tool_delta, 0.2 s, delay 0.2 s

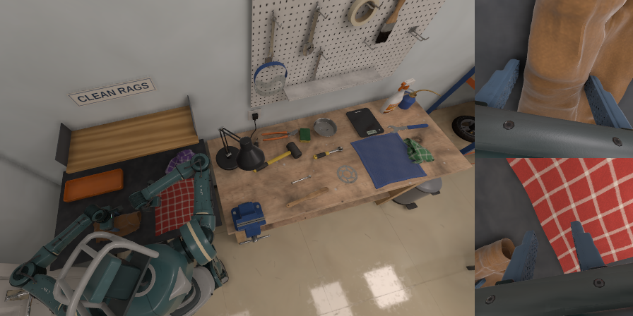R -471 1087 334, -7 97 24, 100 8 0, 40. L -712 1204 262, -1 100 0, 24 0 -97, 78. Base. Camera 1218, -4 88 47, 100 4 0

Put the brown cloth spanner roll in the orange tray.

R500500500 L500499501500500499482 B500500500
